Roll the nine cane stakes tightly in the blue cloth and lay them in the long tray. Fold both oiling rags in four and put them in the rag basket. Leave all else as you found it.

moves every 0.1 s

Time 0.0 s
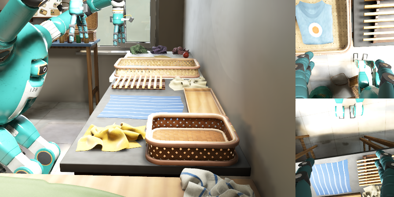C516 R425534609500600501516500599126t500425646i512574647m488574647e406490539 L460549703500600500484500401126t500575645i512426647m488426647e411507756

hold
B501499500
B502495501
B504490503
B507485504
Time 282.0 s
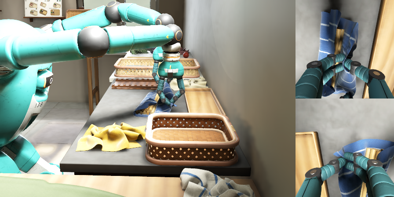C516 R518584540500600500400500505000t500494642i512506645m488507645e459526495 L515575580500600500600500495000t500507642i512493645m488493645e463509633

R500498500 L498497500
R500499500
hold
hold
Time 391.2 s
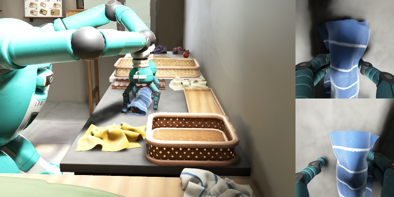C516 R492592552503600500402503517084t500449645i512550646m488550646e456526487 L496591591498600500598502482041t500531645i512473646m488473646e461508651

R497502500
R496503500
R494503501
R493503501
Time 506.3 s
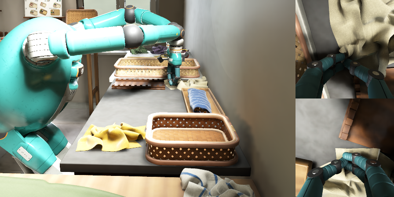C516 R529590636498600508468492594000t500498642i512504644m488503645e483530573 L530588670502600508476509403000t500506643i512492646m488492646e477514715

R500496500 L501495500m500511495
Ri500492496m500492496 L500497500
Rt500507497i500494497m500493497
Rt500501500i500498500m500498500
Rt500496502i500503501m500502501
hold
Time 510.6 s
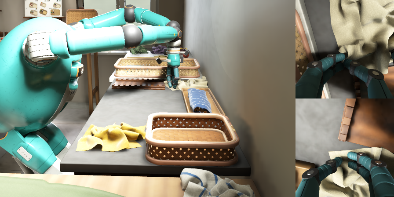C516 R529593635501600496476504597010t500486645i512513646m488514646e482530579 L530586670502600508476509403000t500506643i512492646m488492646e477513715

Rt500499500i500501500m500499500
Rt500500501i500500501
Ri500501501
Rt500499501i500502502m500501501
R501499500t500499500i500503501m500502501
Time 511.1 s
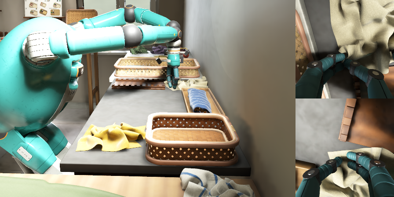C516 R529593635501600496476504597010t500486646i512512646m488513647e482530579 L530586670502600508476509403000t500506643i512492646m488492646e477513715

R501497500t500497500i500505501m500504501
R500495500m500503500
R500494499500499500500t500497500i500504500m500503500
R501496497501499501500t500497500
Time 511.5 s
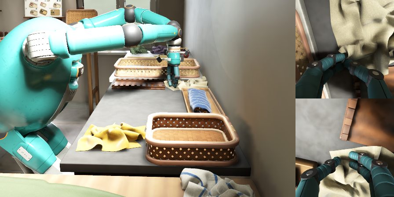C516 R529591635501600496475504597017t500483646i512517647m488516647e482529579 L531586670502600508476509403000t500506643i512492646m488492646e477513715

R501498496502498501500t500497500i500502500m500503500
R501500495t500497500i500502500m500503500
R501500495501498500500t500497500i500503500m500503500
R501499495502498500500t500496500i500504500m500504500
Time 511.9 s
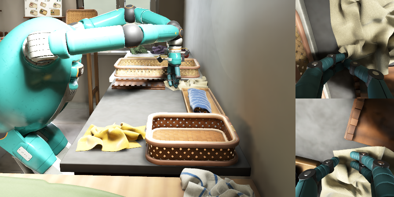C516 R530590632501600498473502596023t500479646i512520647m488520647e482529576 L531586670502600508476509403000t500506643i512492646m488492646e477513715

R501499496502498501500
R501500496501498501500t500496500i500503500m500504500
R501501496501498500500
R501503497501499500500
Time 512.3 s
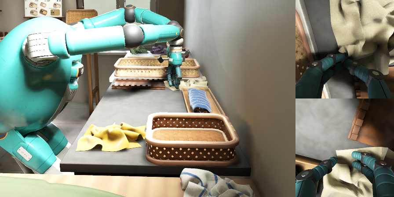C516 R530590631500600501470499595031t500475646i512523647m488523647e483529572 L531586670502600508476509403000t500506643i512492646m488492646e477513715

R500505499
R500506500
R500506500
R500505500
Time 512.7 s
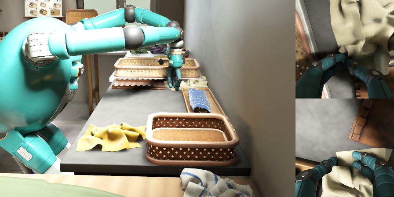C516 R530592631500600501470499595032t500475646i512523647m488524647e483530572 L531586670502600508476509403000t500506643i512492646m488492646e477513715

R500504500
R500504500i500501500
hold
Rm500501500
hold
Rt500502499i500501500m500499500
R500504499i500500501
R500504498t500504500i500498501m500497500
R501503497t500504499i500498500m500497499
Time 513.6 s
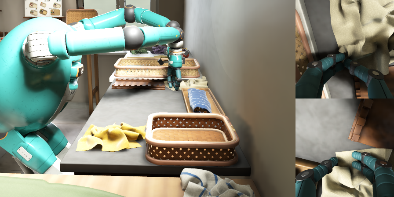C516 R530593631500600501470499595029t500477645i512523646m488523646e483531572 L530586670502600508476509403000t500506643i512492646m488492646e477513715

R501504497t500502500m500497500
R501504497t500502500i500498500
R501503497t500508498i500494499m500494499e500498499
R501503496500500500500t500514495i500489497m500489497e501497498
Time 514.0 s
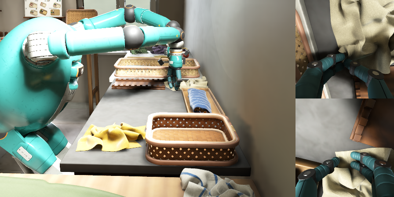C516 R530593630500600501470499595018t500483644i512519645m488518646e483530571 L530586670502600508476509403000t500506643i512492646m488492646e477513715

R502503496t500516494i500487497m500488496
R502502496i500490497m500490497
Rt500507497i500493498m500493498
R500500498t500505499i500495499m500494499
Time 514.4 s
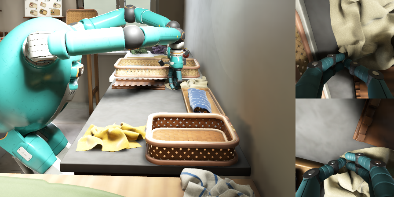C516 R531593629500600502470498595000t500494640i512508643m488509643e483530570 L531586670502600508476509403000t500506643i512492646m488492646e477513715

Rt500505499i500495499m500494499
R501501499t500506498
Rt500505498i500495499m500494498
R500501500t500503499i500497500m500495499
Rt500501500i500498500m500497499
Rt500501500i500499500m500497500
Rt500502500
Rt500504499i500497499m500496499
Rt500508497i500494498m500493497
R500501499t500509496i500493498m500492497
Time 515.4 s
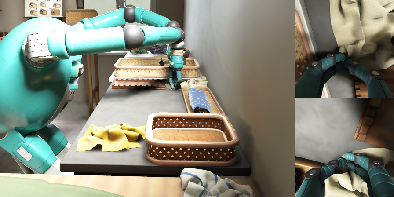C516 R531593628500600502470498595000t500494642i512508644m488508645e484530570 L531586670502600508476509403000t500506643i512492646m488492646e477513715

Rt500509496m500491497
R500501500t500509496i500492497
Rt500510496
Rm500491496
Rt500510495i500492497m500490496
R500501500t500510495i500491497
hold
Rt500511495
hold
Ri500491496
R500500500m500489496
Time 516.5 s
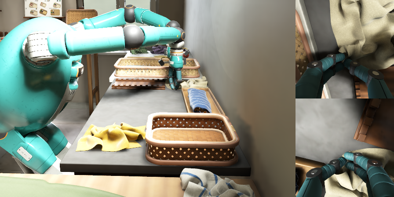C516 R531593628500600502470499595000t500495643i512507645m488508645e484530570 L531586670502600508476509403000t500506643i512492646m488492646e477513715

R500498500
R500496500
R500494500i500490496m500489495 L500499500
R499491499500502500500t500512494 L499496501500499500500
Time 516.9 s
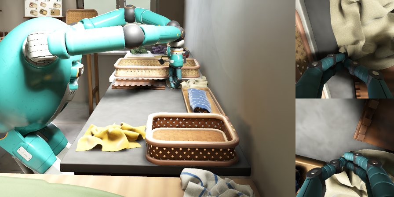C516 R531591628500600501470499595000t500495643i512506645m488507646e483529570 L531586670502600508476509403000t500506643i512492646m488492646e477513715

R498489499500504500500 L499493502499498500500
R497488499500505500500 L499492503499497500500
R497487499500506500500 L499491503499497500500
R497486498499506500500 L499491503499497500500
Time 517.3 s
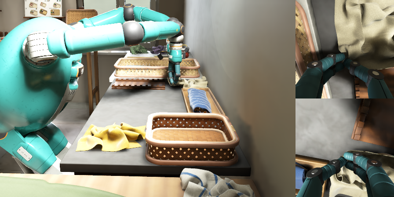C516 R529585627500600501478499598000t500495643i512506645m488507646e483526568 L530582671502600507480507402000t500506643i512492646m488492646e475512716

R497487498499505500500 L499491503499497500500
R497488499500505500500 L498490503499497500500
R497488498500505500500m500489495 L499490502499497501500
R497489498499505500500 L499492502499498501500
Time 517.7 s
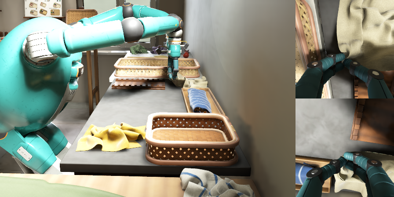C516 R528580627500600500486500599000t500495643i512506645m488507646e483523567 L529578672501600505485505401000t500506643i512492646m488492646e474511717

R498492499 L499495502500498500500
R499496500500501500500
L500499500500500500500
hold
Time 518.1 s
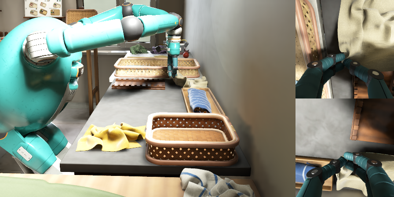C516 R528578627500600500488500599000t500495643i512506645m488507646e483522567 L529577672501600505486505401000t500506643i512492646m488492646e473510718

hold
R501496500500501500500 L501497501
R501491499500503500500 L502491501499499500500
R502484499500504500500 L503484501499498500500
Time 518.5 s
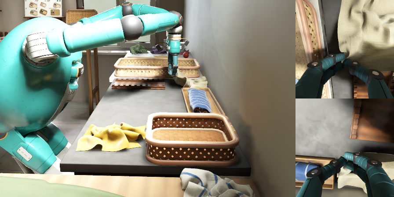C516 R528576626500600500490500599000t500495643i512506645m488507646e483521567 L530575672501600505486505401000t500506643i512492646m488492646e473510718

R503477498500505500500e496485504 L504478501499497500500
R503471497500506500500 L505472501498497500500
R504467496500507500500 L506467502498497500500
R502467496500507500500 L504466502498497500500
